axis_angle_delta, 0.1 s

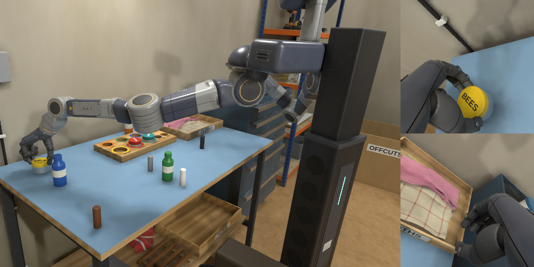R 594 -157 167, 14 -1 -99, 96 23 13, 24, tips 15 27 124, 21 66 125, 4 66 125, -12 67 122, -27 69 109. L 525 722 43, 0 0 -100, -67 -74 0, 47, tips 15 -14 124, 24 -77 125, 7 -77 125, -10 -40 61, -21 -40 55. Base. Camera -520 827 501, 75 -57 -33, -59 -81 7

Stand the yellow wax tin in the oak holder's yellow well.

right position: 0.0 0.0 0.0; rotation: 1.00 -0.09 0.01 0.1; gripper: 2.4; thumb: 0.0 0.0 0.0; index: 0.0 0.0 0.0; middle: 0.0 0.0 0.0; little: 0.0 0.0 0.0
left position: 0.0 -0.2 1.1; gripper: 3.3; thumb: 0.1 -2.1 -0.4; index: -0.1 1.1 -0.2; middle: 0.0 1.1 -0.3; ring: 0.0 0.0 -0.2; little: 0.0 0.0 -0.1
